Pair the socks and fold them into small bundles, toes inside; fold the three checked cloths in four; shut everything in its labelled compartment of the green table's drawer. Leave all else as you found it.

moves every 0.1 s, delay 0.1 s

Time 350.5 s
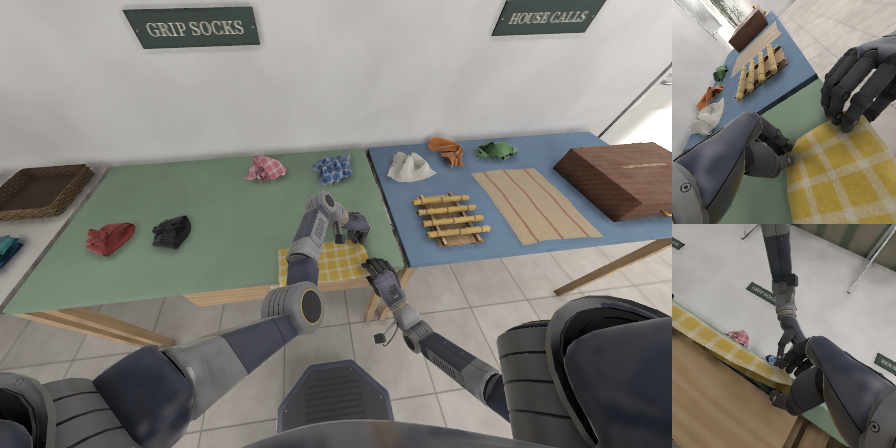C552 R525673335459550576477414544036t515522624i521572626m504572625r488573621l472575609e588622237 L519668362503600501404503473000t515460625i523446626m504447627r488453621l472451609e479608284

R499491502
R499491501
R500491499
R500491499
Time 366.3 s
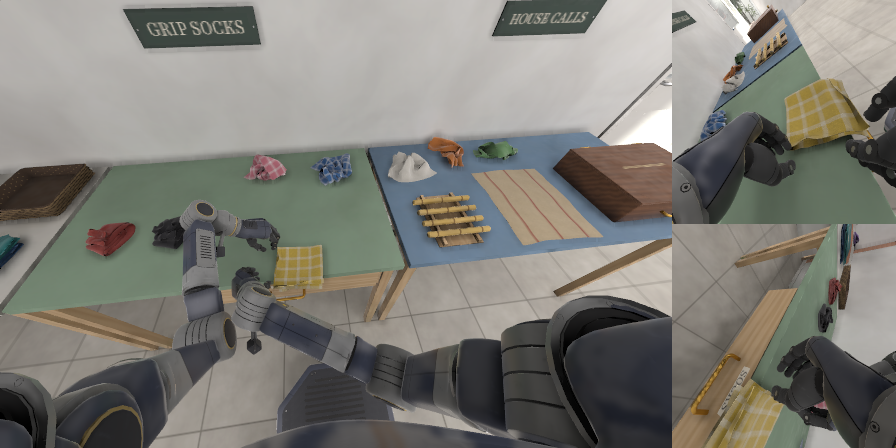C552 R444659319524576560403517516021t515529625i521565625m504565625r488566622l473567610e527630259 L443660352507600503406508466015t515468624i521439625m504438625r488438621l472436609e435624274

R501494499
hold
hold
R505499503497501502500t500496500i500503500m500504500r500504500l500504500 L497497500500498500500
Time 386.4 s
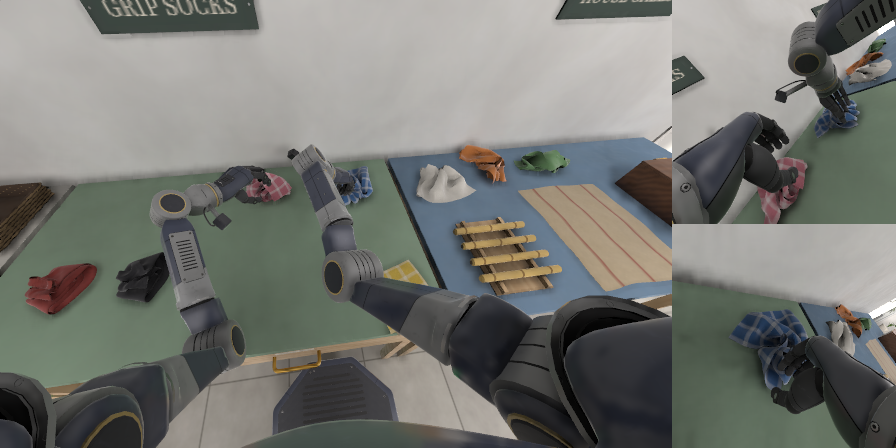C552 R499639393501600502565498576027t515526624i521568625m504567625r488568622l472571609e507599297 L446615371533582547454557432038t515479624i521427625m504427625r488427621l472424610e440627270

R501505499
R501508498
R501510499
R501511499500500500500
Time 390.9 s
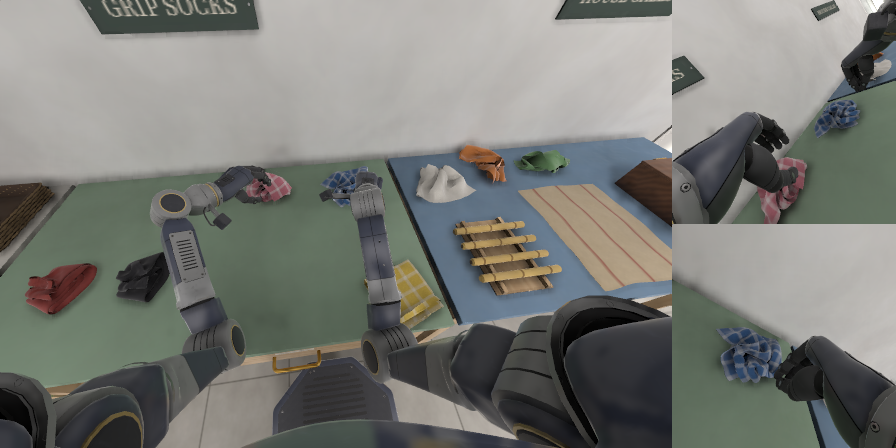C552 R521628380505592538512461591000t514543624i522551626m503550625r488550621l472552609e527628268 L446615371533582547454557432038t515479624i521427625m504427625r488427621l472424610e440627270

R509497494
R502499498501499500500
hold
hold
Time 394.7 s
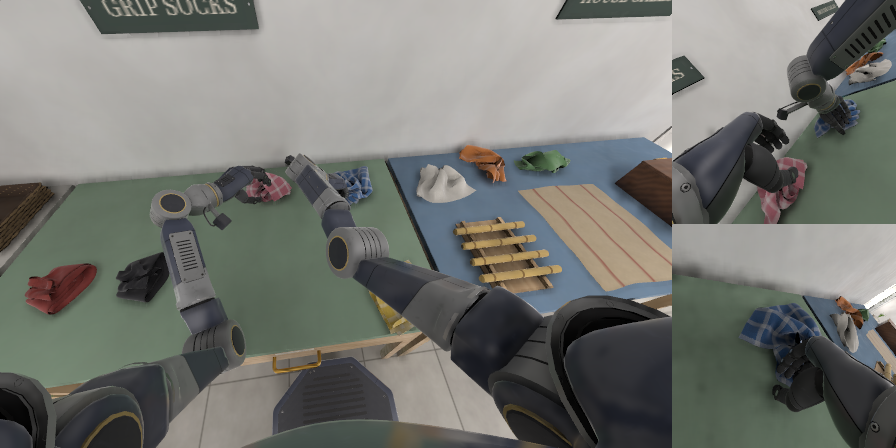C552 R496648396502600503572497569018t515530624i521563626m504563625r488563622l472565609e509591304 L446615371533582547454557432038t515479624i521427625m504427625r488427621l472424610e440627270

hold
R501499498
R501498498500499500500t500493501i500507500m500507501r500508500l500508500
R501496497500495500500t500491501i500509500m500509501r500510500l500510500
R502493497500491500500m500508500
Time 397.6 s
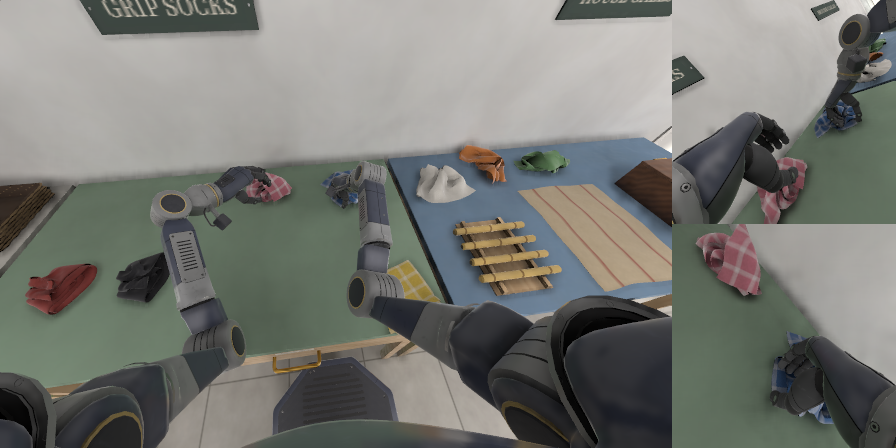C552 R504648392497600505453494588036t514521625i521572626m504572625r488573621l472575609e519613292 L446615371533582547454557432038t515479624i521427625m504427625r488427621l472424610e440627270

hold
hold
Rt501500499
hold
R500504499t500506500i500494500m500495500r500495500l500495500
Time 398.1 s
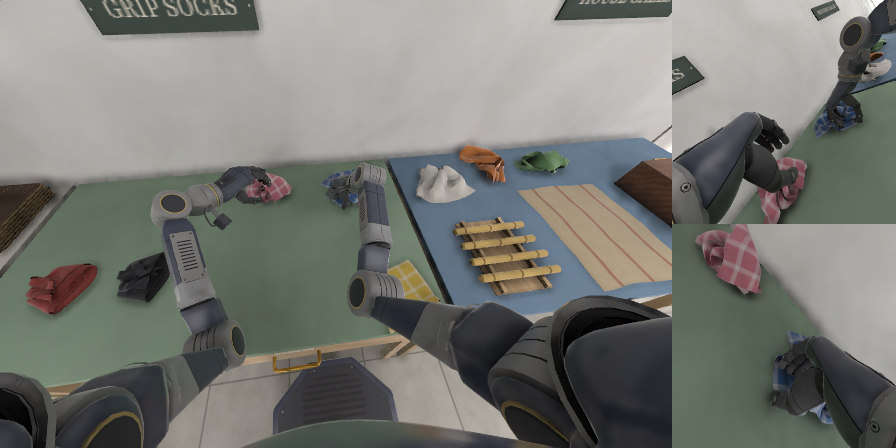C552 R504649393497600505453494588036t515521624i521572626m504572625r488573621l472575609e519613292 L446615371533582547454557432038t515479624i521427625m504427625r488427621l472424610e440627270

R499503500501500500500t500504500
R499503501i500494500m500495500r500495500l500495500
R499504501502500501500t500506500i500494500m500495500r500495500l500495500
R499504502i500494500m500495500r500495500l500495500
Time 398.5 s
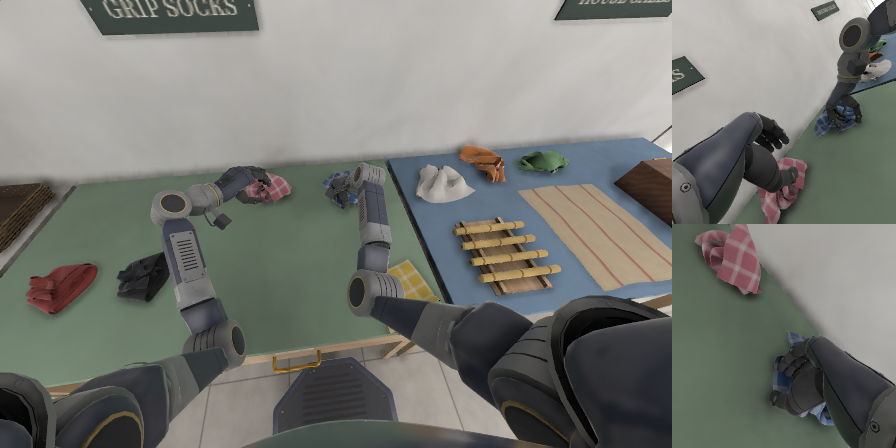C552 R503649393497600506453493588030t515522624i521566626m504567625r488568621l472570609e519613293 L446615371533582547454557432038t515479624i521427625m504427625r488427621l472424610e440627270

R499504501502500501500i500494500m500495500r500495500l501494500
R500504501t501507500i500494500m500495500r500495500l501494500
R500505501501500501500t501508500i500494500m500495500r500495500l500494500
R499505502502500501500t500508499i500494499m500495500r500495500l500494500
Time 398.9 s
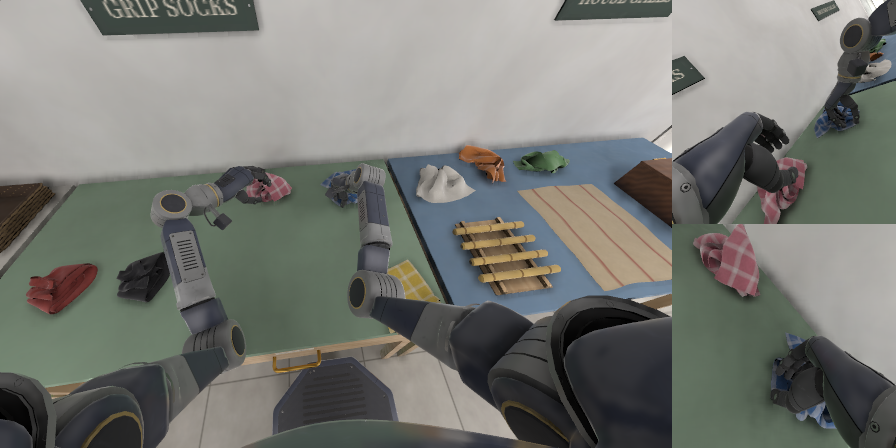C552 R503648394495600508453490588020t515525625i521558626m504561625r488561622l473562609e519613292 L446615371533582547454557432038t515479624i521427625m504427625r488427621l472424610e440627270

R499505502502500501500t500509499i500493499m500495500r500495500l500494500
R499505501502500501500t500509499i500494500m500495500r500495500l500494500
R499504501m500495500r500495500l500494500
R499504501502500501500t500506500i500495499m500495500r500495500l500494500
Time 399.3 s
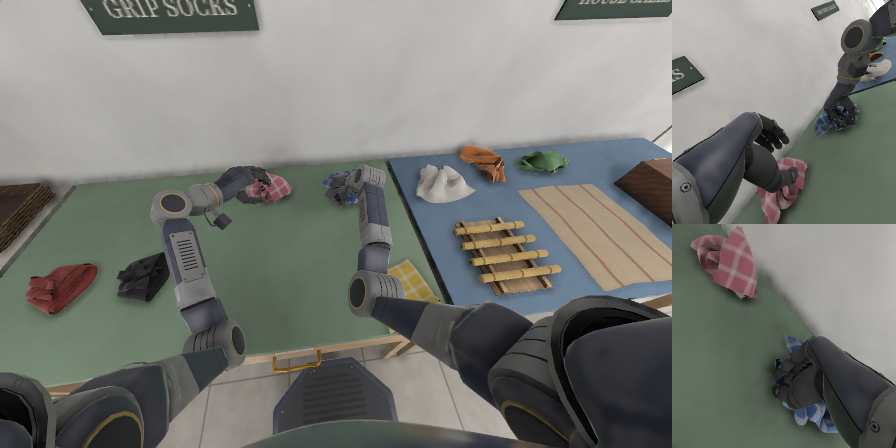C552 R502648395494599511453488588006t515532625i521552626m504554625r488555622l472555610e519613292 L446615371533582547454557432038t515479624i521427625m504427625r488427621l472424610e440627270

R499504502t501507500m500495500r500495500l500495500
R499504501501500501500t501507500m500494500r500495500
R499505501501500501500t501508499r500496500
R499504501502500501500t500508500
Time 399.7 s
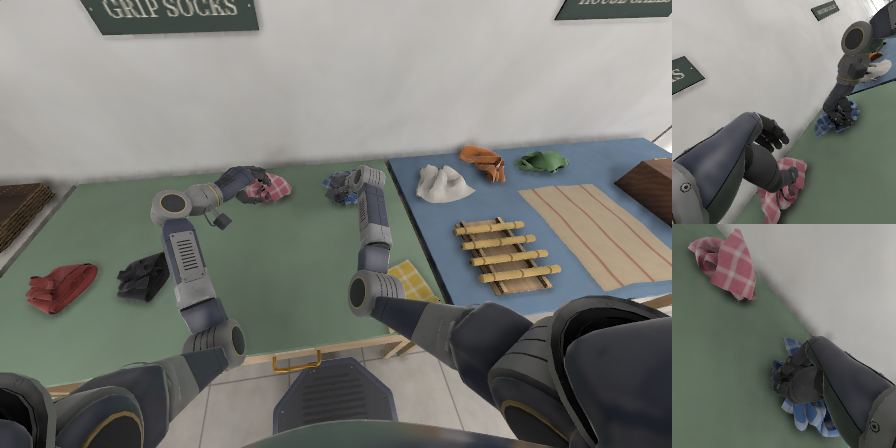C552 R501648396493599513453485587000t515537625i522548625m504548626r488549622l472549610e520613292 L446615371533582547454557432038t515479624i521427625m504427625r488427621l472424610e440627270

R500504500501500500500t500508499
Rt500508499
Rt501509496i499495498m500498498
Rt502515494i498492497m501496498
R501504498t502522492i498489496m501494497
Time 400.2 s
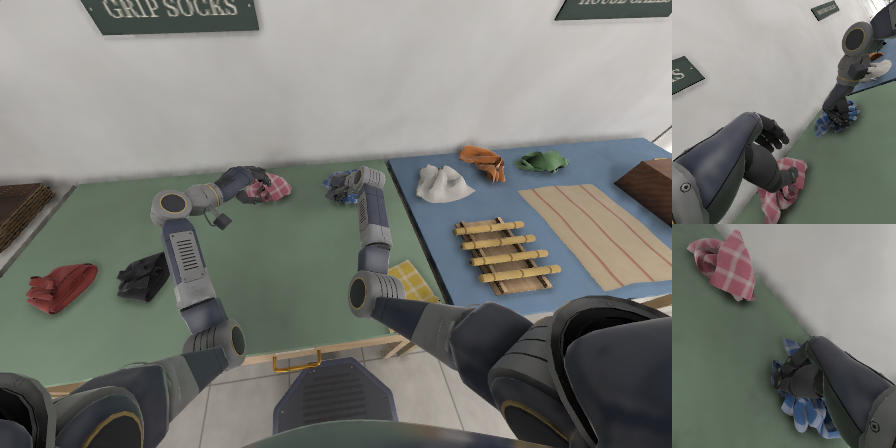C552 R501648397493599514453484587000t515541626i522548625m504547626r488548622l472549610e520613292 L446615371533582547454557432038t515479624i521427625m504427625r488427621l472424610e440627270

R502502495499501500500
R503501491499502499500
R503501487499503499500
R503501483499503500500
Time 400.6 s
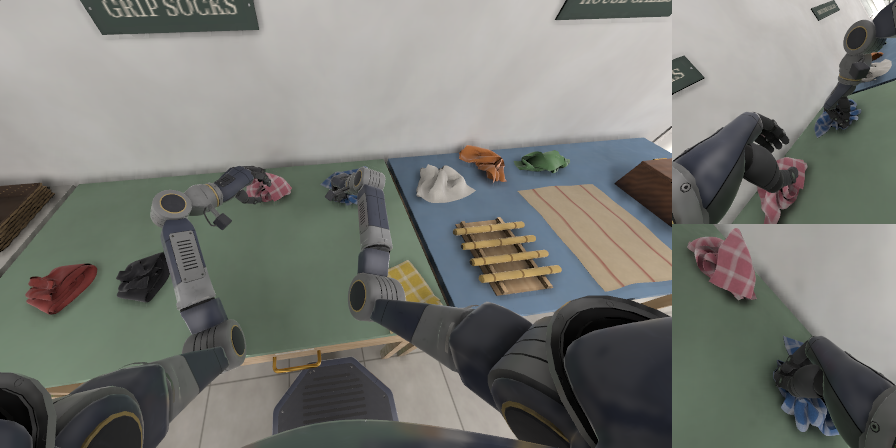C552 R502649395493599513455485588000t514544625i521550626m504547626r488547622l472549610e520614290 L446615371533582547454557432038t515479624i521427625m504427625r488427621l472424610e440627270

R504501480499503500500
R505501478499504500500
R505501477499504500500e498510481
R504501476498504500500e499510481
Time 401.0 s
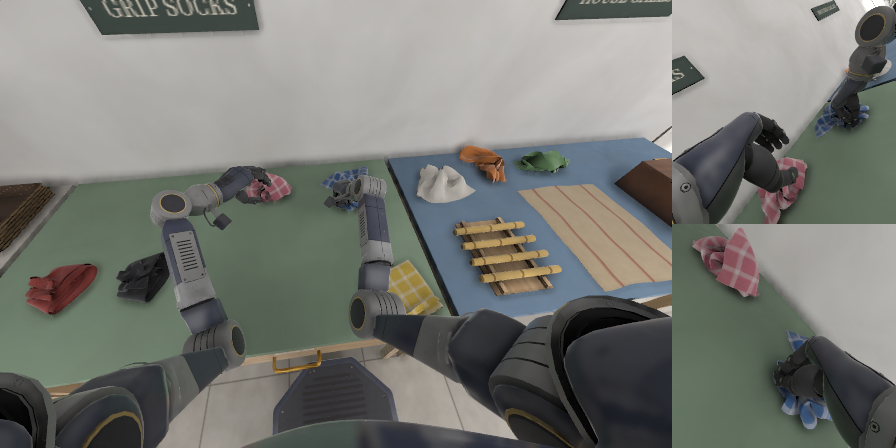C552 R503649387494599513459486590000t514545625i521551626m504547626r488547622l472549610e520619283 L446615371533582547454557432038t515479624i521427625m504427625r488427621l472424610e440627270

R504501475498504500500e503511480
R505501473499504499500
R505501472499504499500
R505501470499504500500
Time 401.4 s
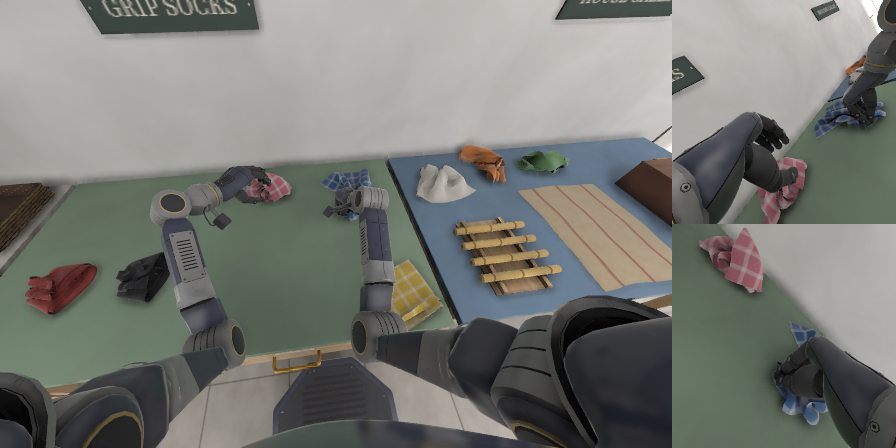C552 R505648377495599512464487593000t514546625i521551626m504547626r488547622l472549610e521624274 L446615371533582547454557432038t515479624i521427625m504427625r488427621l472424610e440627270

R504501469499504500500
R504501468499503500500
R505501466498504500500
R505501465498504500500
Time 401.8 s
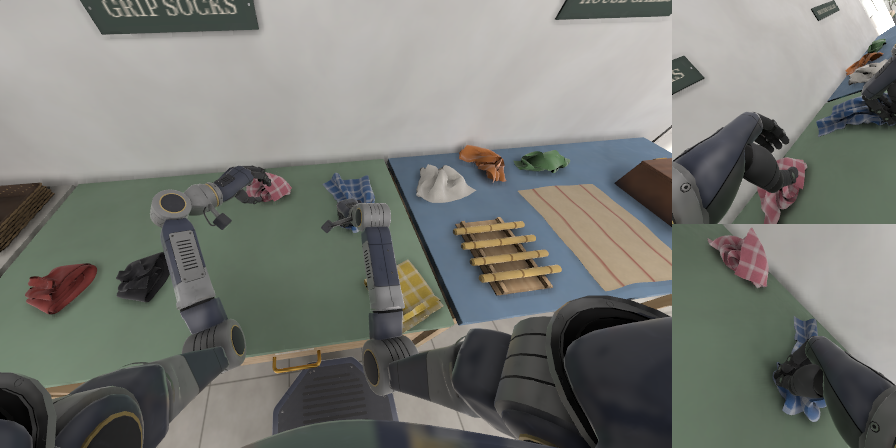C552 R507648364496599512469487594000t514546625i521551626m504547626r488547622l472549610e527629263 L446615371533582547454557432038t515479624i521427625m504427625r488427621l472424610e440627270

R504501463499504500500
R504501462499504500500
R504501461499504500500
R504501463499503500500
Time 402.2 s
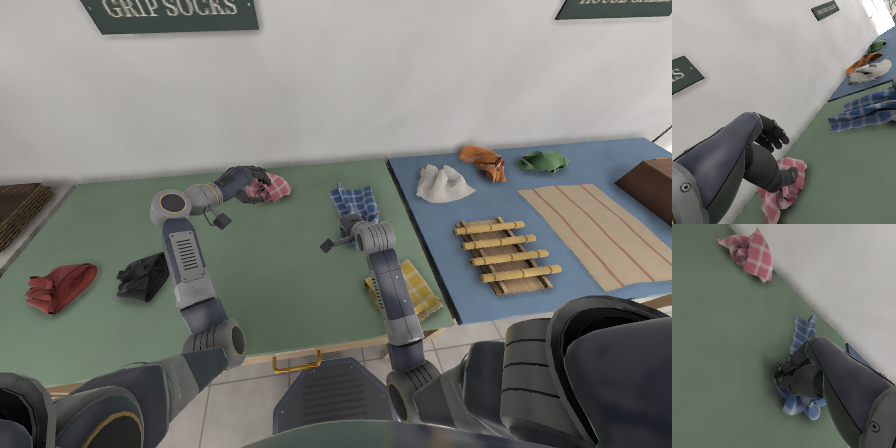C552 R508648349497599511475488596000t514546625i521551626m504547626r488547622l472549610e540633251 L446615371533582547454557432038t515479624i521427625m504427625r488427621l472424610e440627270

R503501469499502500500
R501501478499502500500
R501501489
hold
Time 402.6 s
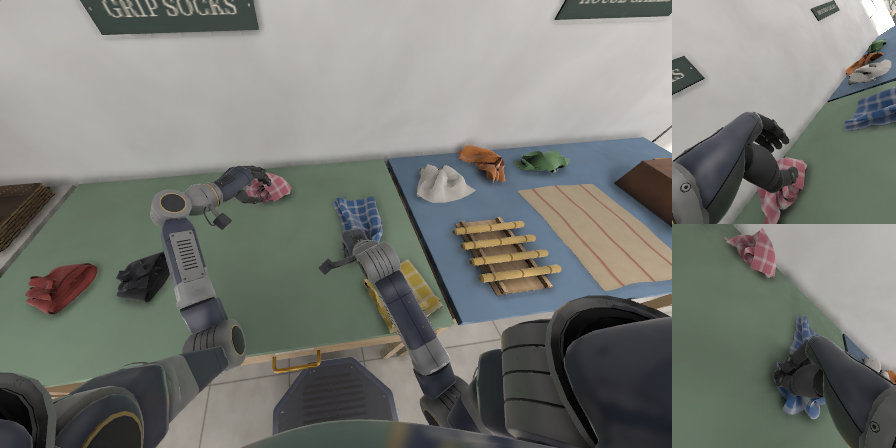C552 R509648336498599511479488597000t514546625i521551626m504547626r488547622l472549610e554634245 L446615371533582547454557432038t515479624i521427625m504427625r488427621l472424610e440627270

hold
R500501499
R500499498
R500497498500500501500
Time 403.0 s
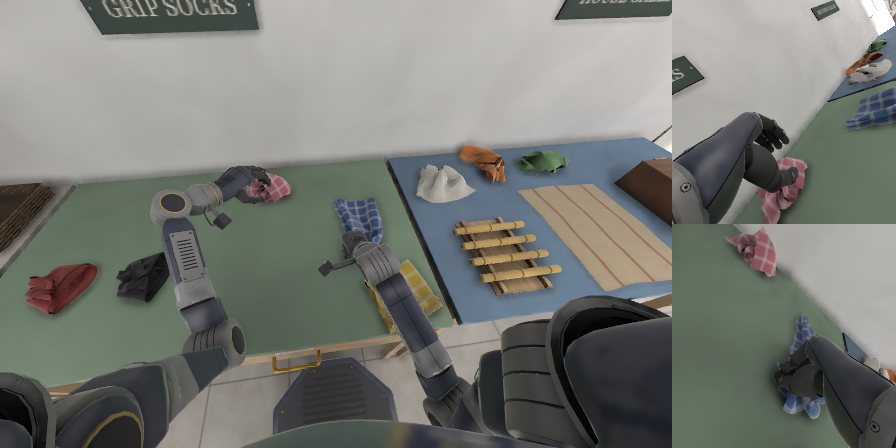C552 R509648336498599511479489597000t514546625i521551626m504547626r488547622l472549610e554634245 L446615371532582547454557432038t515479624i521427625m504427625r488427621l472424610e440627270

R499493498501500501500
R499489497503500501500
R498487496503500501500
R499488497503500500500
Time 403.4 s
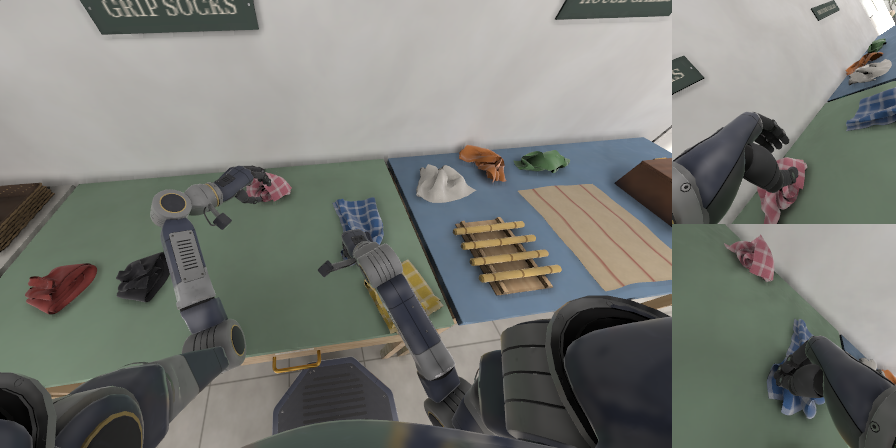C552 R509645335497599513479486597000t514546625i521551626m504547626r488547622l472549610e555634245 L446615371533582547454557432038t515479624i521427625m504427625r488427621l472424610e440627270

R499489497503500500500
R499491497
R499494498501500501500t501498500i500499500m500504500r500503500l500503500
Rl501504500
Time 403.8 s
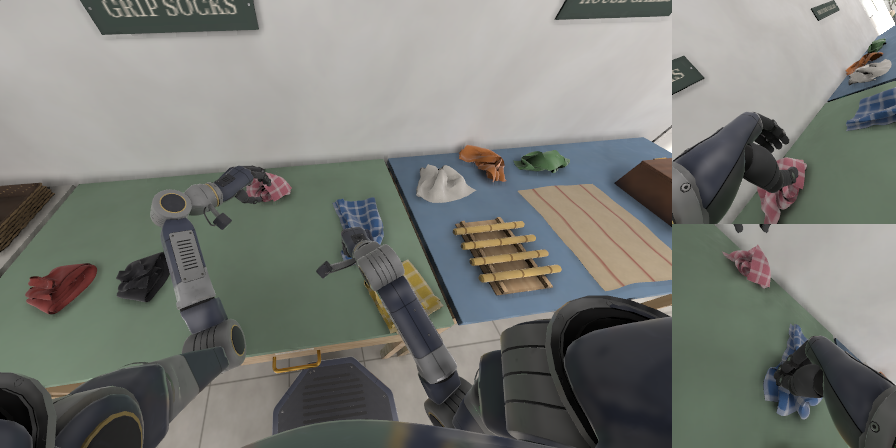C552 R508641334497599517479483596000t514546625i522551626m504547626r488548622l472549610e555634245 L446615371532582547454557432038t515479624i521427625m504427625r488427621l472424610e440627270

Rr500503500
Ri499498499l500502500
Rt501502499
Rt501502499
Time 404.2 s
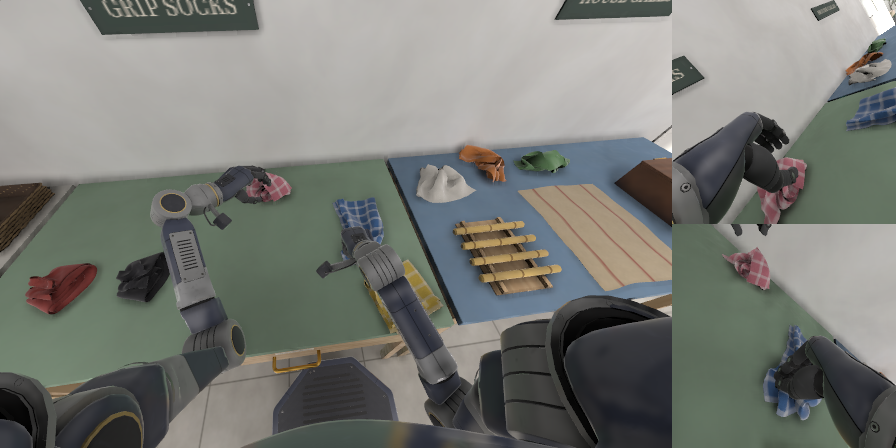C552 R508641334496598517479483596000t514541625i521550625m504551626r488551622l473553610e555634245 L446615371532582547454557432038t515479624i521427625m504427625r488427621l472424610e440627270

Ri500501500m500499499
hold
hold
Rt501504499
hold
hold
hold
hold
Ri501502500
hold
Rt501503499
Rt501502499
hold
Rt501503499
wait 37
Rt501503499
hold
hold
hold
Rt501504499
hold
hold
Rt501503499
hold
hold
hold
Rt501504499
Rt501503499i501504501 L502500500i500501500l500501500
R500499500501500500500t501498500i501509502m500505501r499505500l499505500 L511502503500502501500
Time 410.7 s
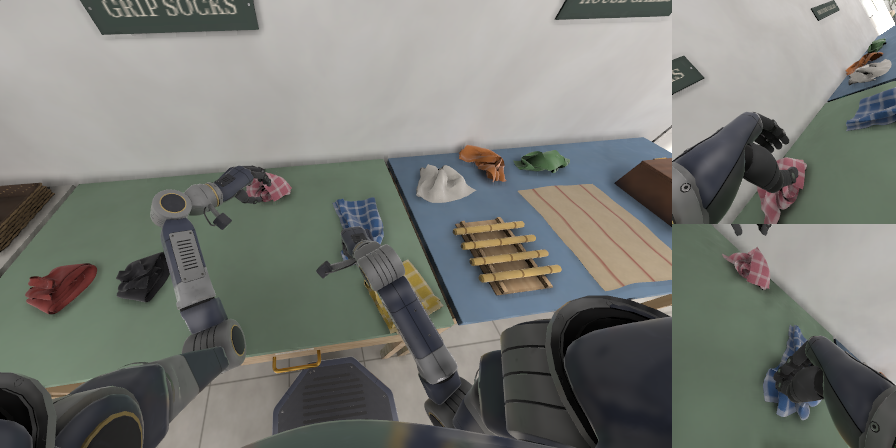C552 R508641334496598517479483596000t513541624i522549625m504550625r488551622l472553610e555634245 L446615371532582547454557432038t515479624i521427625m504427625r488427621l472424610e440627270

R499498501502500500500t501487500i502519503m500513501r500511500l499514501 L522505507499503501500
R498498501503500500500t501479500i501522501m500516500r500520500l500517500 L533507511498505501500
R498498502504500501500i500518500m500517500 L541509514498506502500
R499498502504500501500i499512499r500511500l501508499 L543511515499507502500
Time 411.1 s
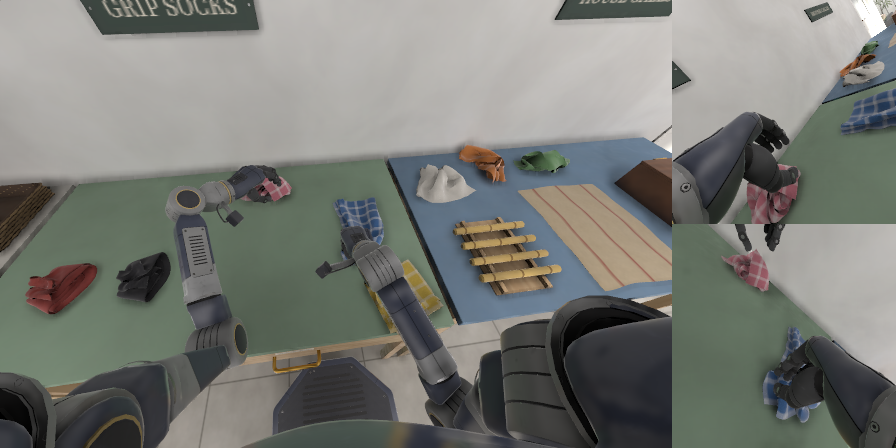C552 R508640335496598519479480596017t514530624i523563629m504561626r487562622l471565610e556634245 L455618374534583544450555434037t515479624i521428625m504427625r488427621l472425610e441626272

R499498502504500501500t500497500i499505498l501506499 L542512515499507502500
R498499502505500501500 L540513514498507502500
R498499502505500501500l500502500 L537513513498507502500
R499499501504500501500t501501500 L535513512498507502500
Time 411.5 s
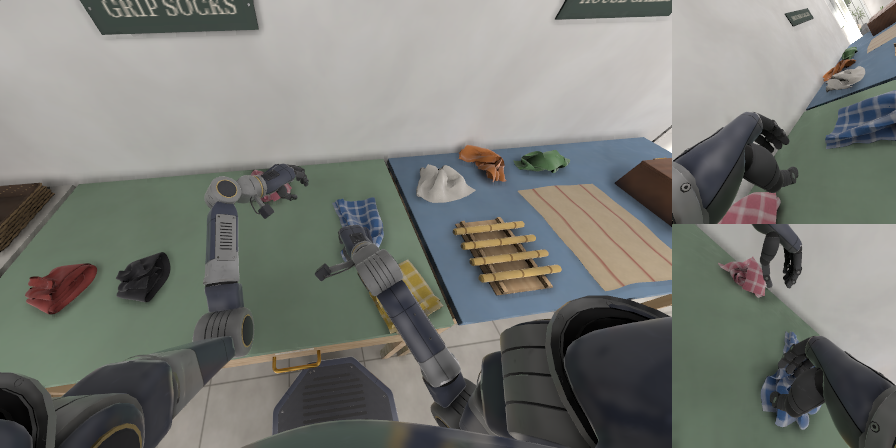C552 R507640336495596526480474594038t514520624i522573626m504572626r487573622l473575609e558633244 L473623381535586538441552438037t515479624i521428625m504427625r488427621l472425610e444623277

R500499500504500501500i499499500 L532514511499508502500
R500500500504500501500 L529514509499508502500
R500500500505500501500 L527514509498507502500
R500501500505500501500e515497499 L525515509498506502500
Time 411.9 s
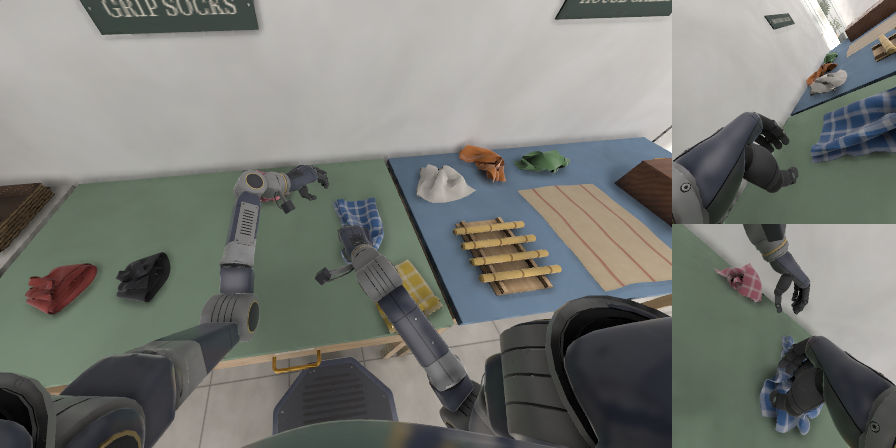C552 R506639337493595532480468593037t515521624i521573625m504572626r487573622l472575609e562633243 L488630386537588531432548444037t515479624i521428625m504427625r488427621l472425610e447618284

R501503500506500502500 L524516507499505502500
R501505500506500502500 L521517506499505502500
R501506499506500501500 L518517505499505502500
R501506499505500501500 L514515504500503501500
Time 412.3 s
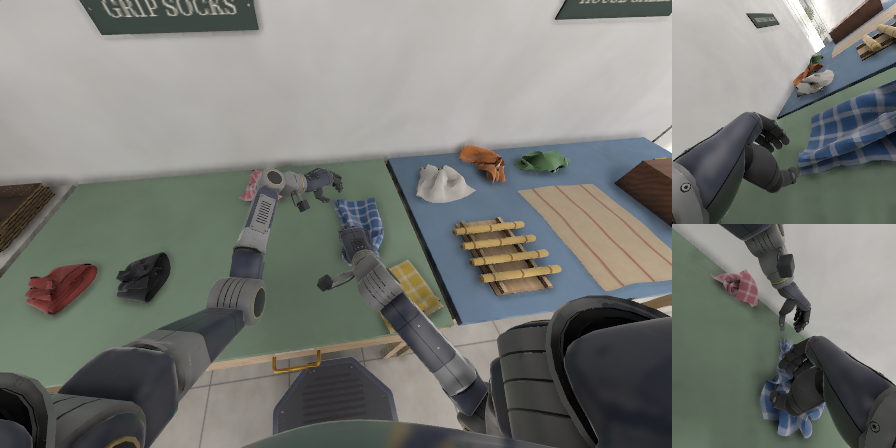C552 R507641338491591540481459589036t515521624i521572625m504572626r487573622l472575609e569631241 L498638389536590525426544449037t515479624i521428625m504427625r488427621l472425610e450613290

R502507500503500501500 L511513503500502501500
R503508501502500500500 L508511502
R503509501 L506509501500501500500
R503508502 L503507500
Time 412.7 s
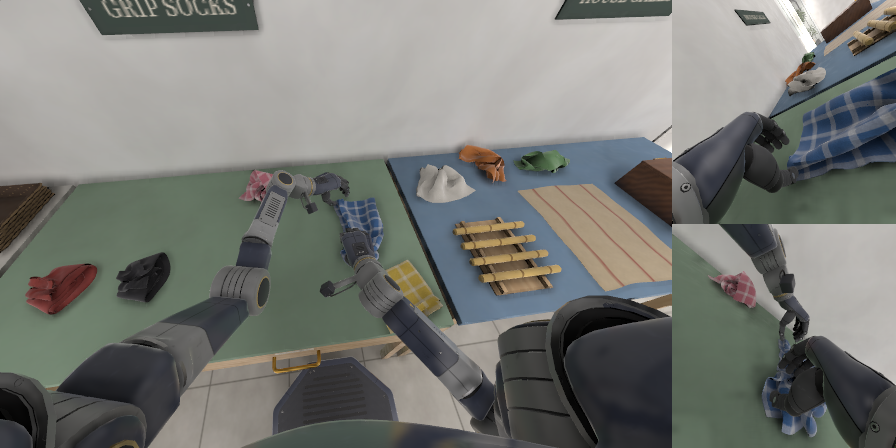C552 R508644339490589544481455587036t515521624i521572625m504572626r487573622l472575609e573630240 L503644391536591523423542451037t515479624i521428625m504427625r488427621l472425610e452609294

R502506501 L501504499
R501503500 L501502499
hold
L500501499
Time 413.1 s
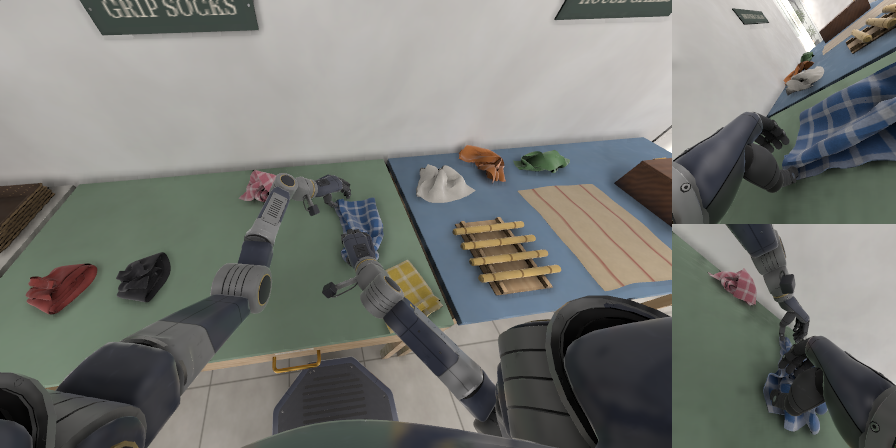C552 R508646340490589545481454587035t515523624i521572625m504572626r487573622l472575609e574629240 L505646392536591523423542452036t515479624i521428625m504427625r488427621l472425610e453608295

hold
Rt499497501
L498501499500499500500
R500502499t499496501 L492501498500497500500
R500502497499499500500 L485500497500495500500t500501501
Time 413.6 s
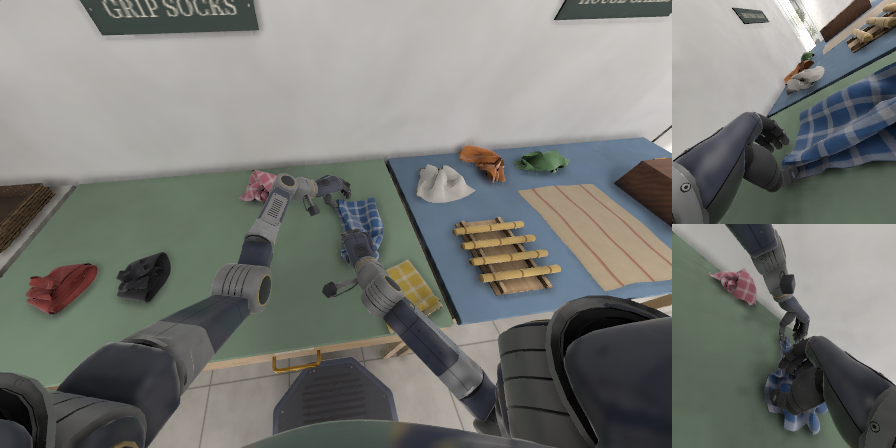C552 R508646340490589545481454587034t515523624i521572625m504572626r487573622l472575609e574629240 L504647392535591523424542451035t515478624i521428625m504427625r488427621l472425610e453608295

R500502496t499495501 L478500496500494500500t500502501
R500502496500498499500t500493501 L474500495500492500500t500503501
R499502495500498499500 L472501493500491500500
R499502496499498500500t500492501 L472501492500491500500t500504500
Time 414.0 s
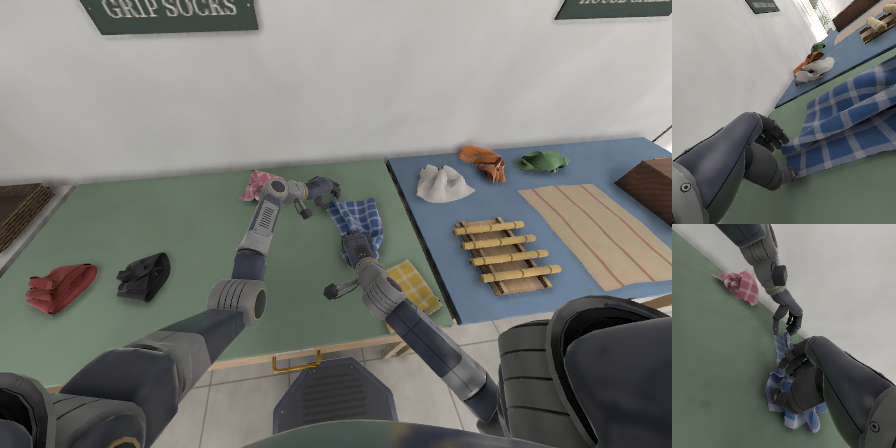C552 R508646338490589544479455587033t515524624i521572625m504572626r487573622l472575609e575629239 L494646390533591527429542443035t515477625i521428625m504427625r488427621l472425610e450614289

R499502497499498500500t500491501 L472501493500491500500
R499502498499498499500 L473501492500491500500t499505500
R498502499499498499500t500490501 L473501491500492500500
R498502499500498500500 L473501489500492500500t499505501
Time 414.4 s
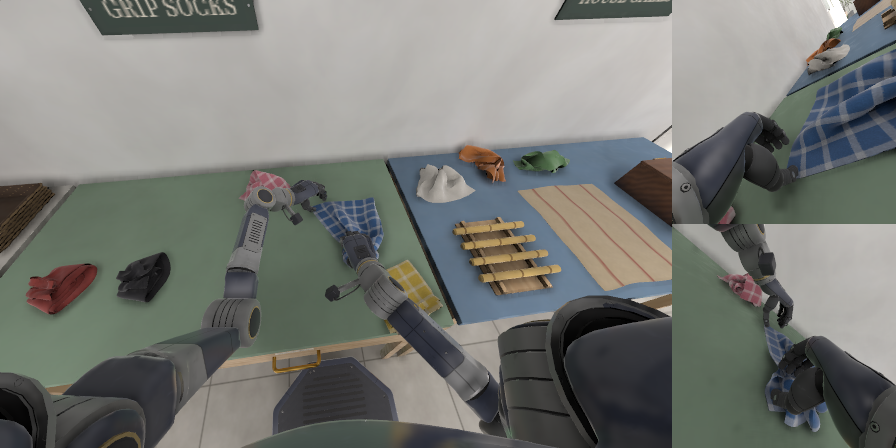C552 R508646338489590543476456587033t515524624i521572625m504572626r487573622l472575609e576628240 L482647387529591531438542434035t516478624i521428625m504427625r488427621l472425610e447620281

R498502500500497500500t501490501 L474501486500493500500
R498503501500497500500 L474501484500493500500
R498503501500498500500t502490500 L475501482499493500500
R497503502500498500500 L475502481499493500500
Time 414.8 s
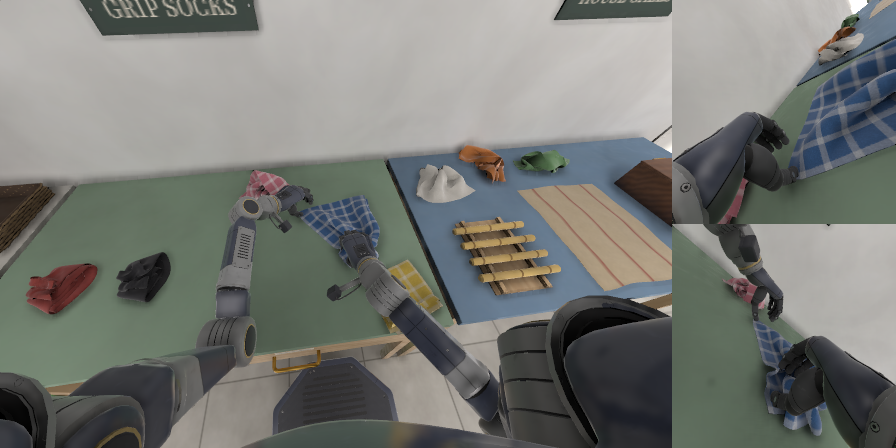C552 R507646338487590542473456586036t514521624i521572625m504572626r487573622l472575609e576629240 L471646382526590534445543428036t515478625i521428625m504427625r488427621l472425610e445625274

R497503503499497500500 L476502480500493500500t499504500
R497504503 L478502479500493500500
R497504504500498500500t503498501i500499500m500498500r500496500l500496500 L480502478500493500500t499505500
R497504504500498500500t502506500i500496499m500497499r500493500l500493500 L481501478500493500500
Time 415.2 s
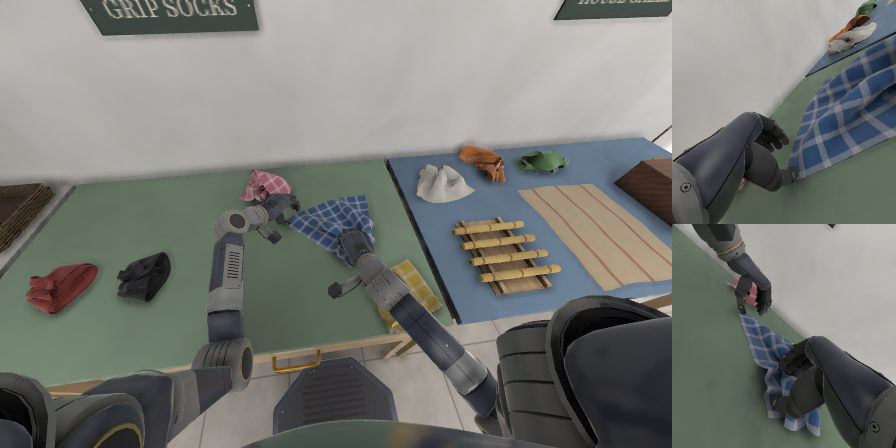C552 R506646340485590541470456585040t513517624i521572625m504572626r487573622l472575609e575629241 L461646374522590537453543423036t515478624i521428625m504427625r488427621l472425610e444630264

R498504505500498500500t502511499i500494499m500496499 L482501478499493500500
R498503506501498500500r500496500l500496500 L484502478499493500500
R498501507501498500500t500503500m500498500r500497500l500497500 L485502476500494500500
R497500507500498500500t500499500m500498500r500496500l500497500 L485501474500494500500
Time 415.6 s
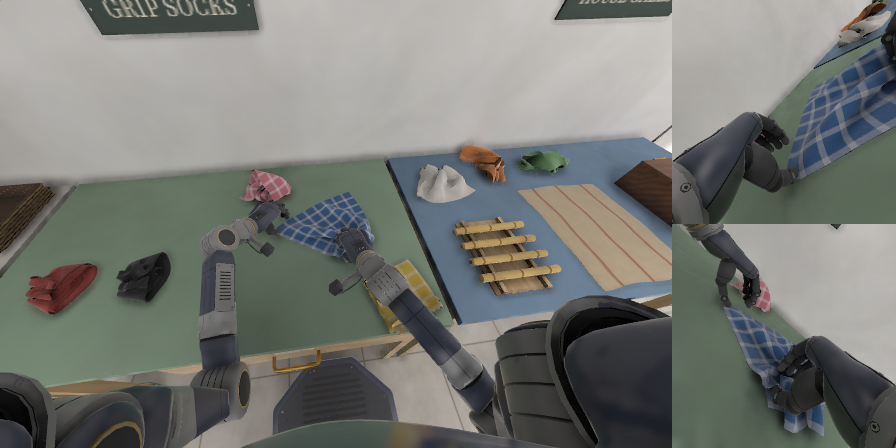C552 R505647342484590541468456584025t516528623i521566625m504568625r487566622l472568609e573630241 L454646364518590539462543418036t515479624i521428625m504427625r488427621l472425610e445633253

R497499507500498500500t500498501l500497500 L486501473500493500500t499505501
R497500508501498500500t500498501i500500501 L487502473500493500500
R498500509501498500500t500498501r500498500l500498500 L489502472499494500500
R498500509500498500500m500499500 L491502473499495500500
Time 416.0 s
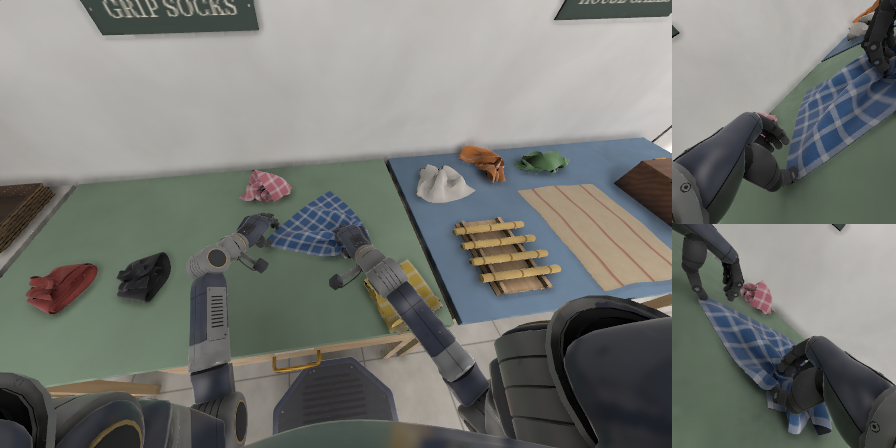C552 R504647346483590541465456583025t516527624i521566625m504567625r487563622l472565609e569631243 L448646353514590541470543415036t515479624i521428625m504427625r488427621l472425610e446634241

R498501508i500499500m500498500r500498500l500498500 L493502478500495500500
R499501505500499500500 L495502485
R500501502 L497502492499499500500
Rt499499500i500499500r500499500l501499500 L499502497499499500500
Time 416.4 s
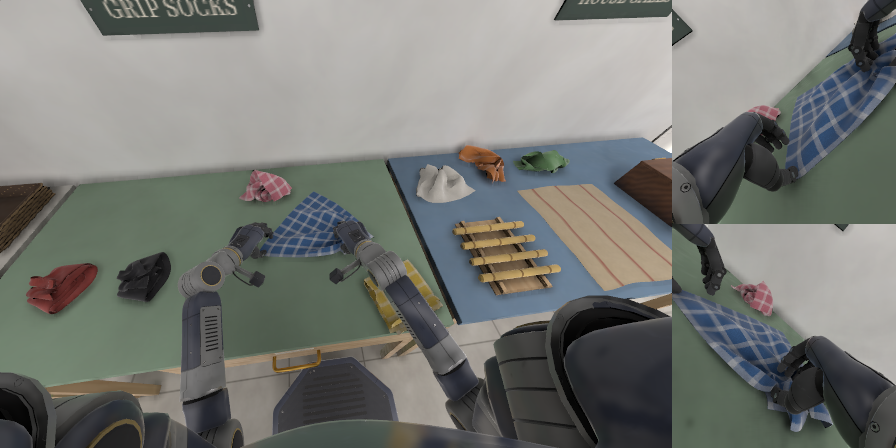C552 R503647349482590540463456582024t516526624i521566625m504566625r487561622l472563609e564632244 L446646345512590541475543413036t515478625i521428625m504427625r488427621l472425610e447634231

R500501500m500499500 Lt499506500
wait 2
Rr500499500
L498501498
R499500497500499500500 L495501496t500506501
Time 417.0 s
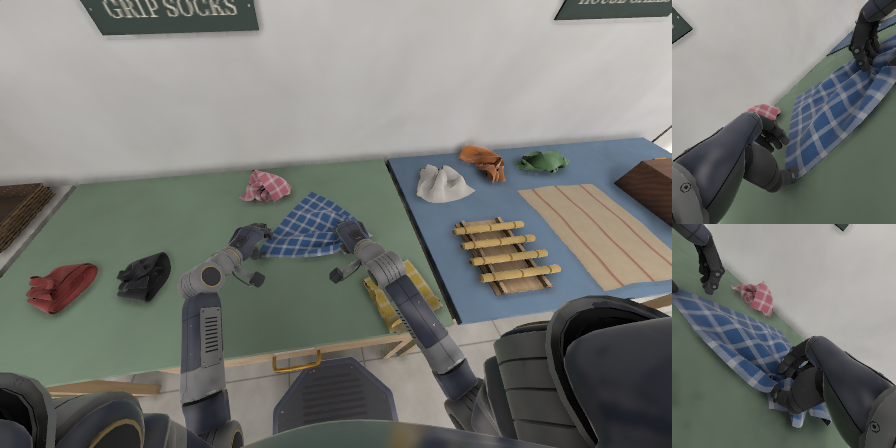C552 R503647349482590540463456582023t515527624i521565625m504565625r487560622l473562609e564633244 L445646345512591541476542413037t515479624i521428625m504427625r488427621l472425610e447634230

R498500495 L492502493
R496501493501498500500e511498502 L489502490t499505501
R495500492501497500500 L487502487
R495500491500497500500 L486502487
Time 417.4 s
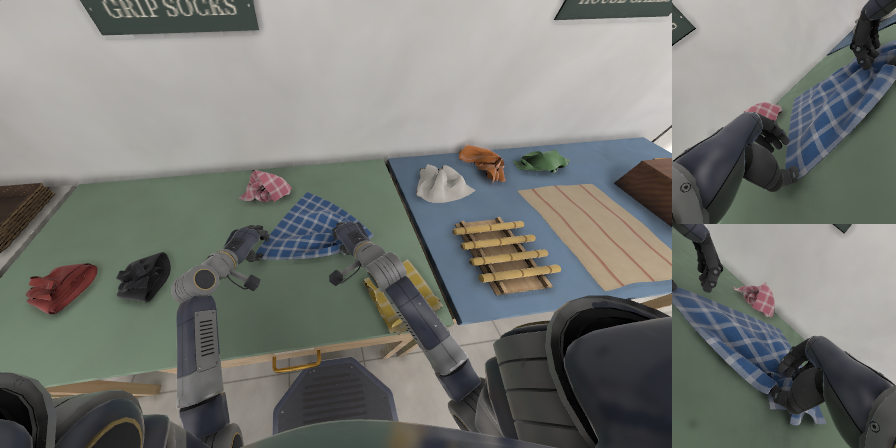C552 R502647347481590540462456581023t514527623i521565625m504565625r487559622l473562609e566632244 L442646342512591541476542413037t516479624i521428625m504427625r488427621l472425610e447633229

R495500491500497500500l500499500 L485502487
R496500492500497500500 L485501487t497506500
R496500493 L487501489
R496500494500498500500m500499500 L490502491
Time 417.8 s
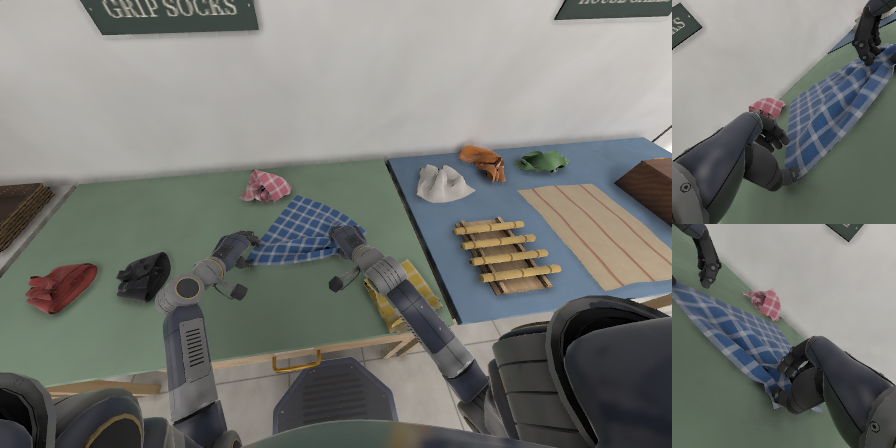C552 R500647344479590539458456579022t514527624i521565625m504565625r487559622l473561609e570631244 L437646337512591541476542413037t516479625i521428625m504427625r488427621l472425610e449633226

R497500496 L493502494
hold
R500500499t501499501 L498501498
hold
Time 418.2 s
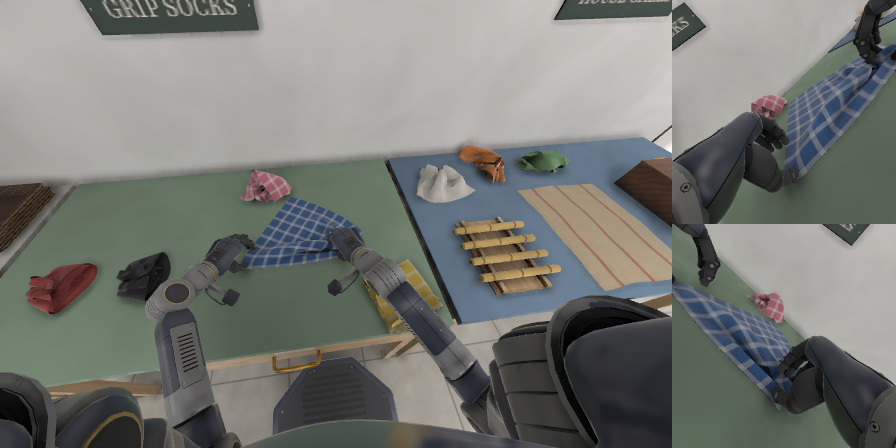C552 R499647342479590538456456579022t515527624i521565625m504564625r487559622l473561609e571631244 L434646335512591541476542413037t515479624i521428625m504427625r488427621l472425610e449633225

Ri500499500
Rt500499500m500499500r500499500l500499500
Ri500498500 Lt498504501
Rt500499500m500499500
B496502500
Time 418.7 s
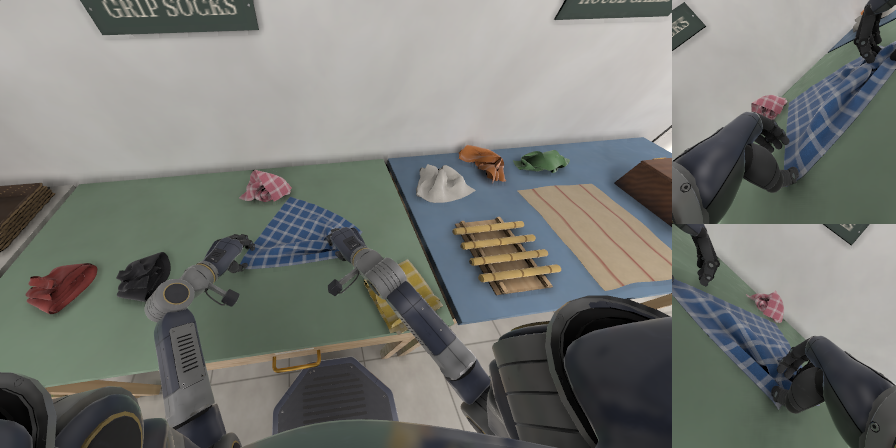C552 R499647342479590538456456579020t515528624i521563625m504563625r487558622l473560609e571631244 L434646335512591541476542413037t515480624i521428625m504427625r488427621l472425610e449633225

Rm500499500r500499500 B487507501
B475513501
Rt500498501l500499500 B463518501
Rm500499500 B454522501
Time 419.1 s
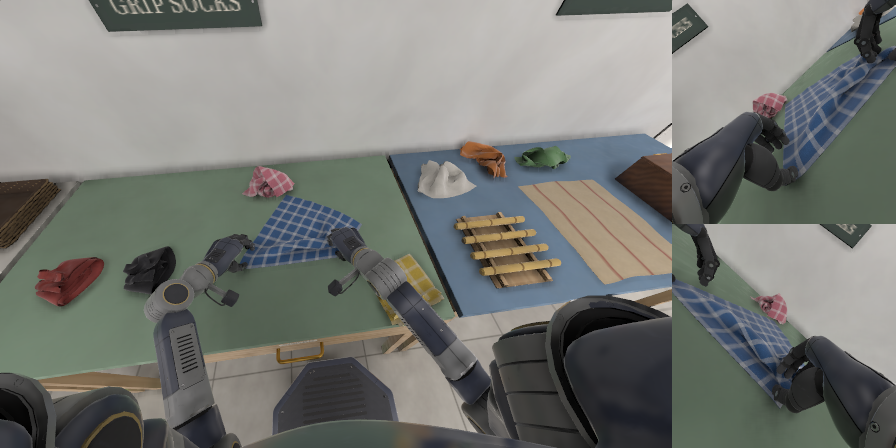C552 R499647341479590538456456579018t515530623i521563625m504563625r487557622l473560609e571631245 L433646333511591540475542413036t514478625i521428625m504427625r488427621l472425610e449633225

B449525501
Rt500499500i500499500m500499500r500499500l500499500 B446527501
Rm500499500 Lt499505500 B446528502
B448526502
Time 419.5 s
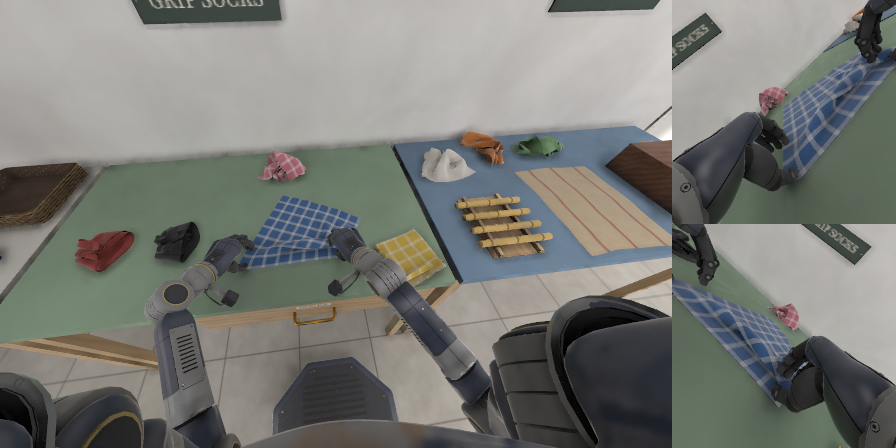C552 R499647342479590538456456579018t515529624i521562625m504562625r487557622l473558609e572631247 L434646334512591541476542413037t514479625i521428625m504427625r488427621l472425610e450633228

B453523501
Lt500504500 B460520501
B470515501
Rt500501500i500502500m500502500r500502500l500502500 B482509500
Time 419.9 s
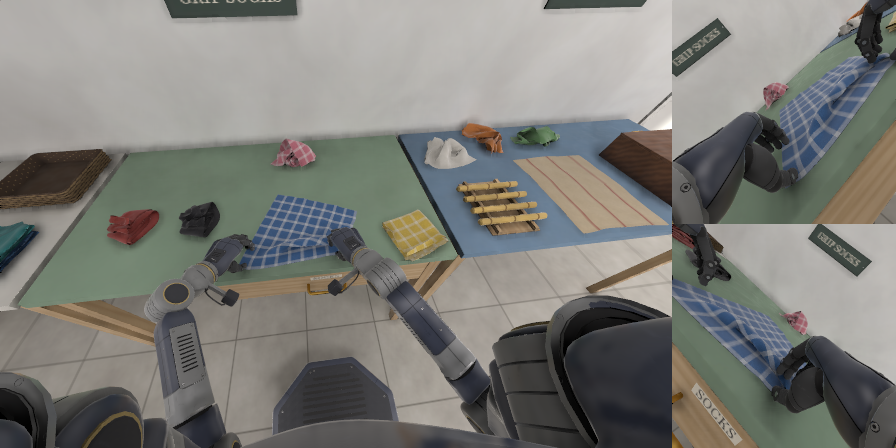C552 R499646343479590539456456578018t515528624i521562625m504561625r487556622l473558609e572631247 L434646335512590541476543413038t514480624i521428625m504427625r488427621l472425610e450633228

Rt500493500i500511500m500511500r500513499l500512500 L501502503t501503500
Rm500511500 Lt501502500
Rl500509500
Rr500507500l500508500
